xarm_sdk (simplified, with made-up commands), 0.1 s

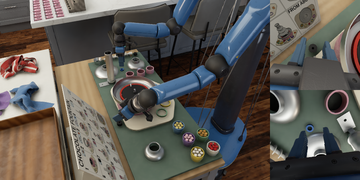R 530 -308 85, 0 1 -100, 41 91 1, 38. L 683 113 85, 42 -51 -75, -77 -64 0, 41. Base. Camera 845 814 835, -25 -72 -64, -93 36 -3
right.set_servo_cartesian([530.1, -307.5, 85.1, 179.5, -0.3, 155.6])
right.set_gripper_position(345)
left.set_servo_cartesian([683.4, 113.0, 85.1, 179.8, -41.8, -50.1])
left.set_gripper_position(370)
base.move(0.0, 0.0, 0.0)

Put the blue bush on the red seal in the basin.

right.set_servo_cartesian([530.1, -324.5, 78.3, 180.2, 0.0, 159.8])
left.set_servo_cartesian([683.2, 113.2, 85.2, 179.8, -41.8, -50.1])
base.move(0.1, -0.1, 0.0)
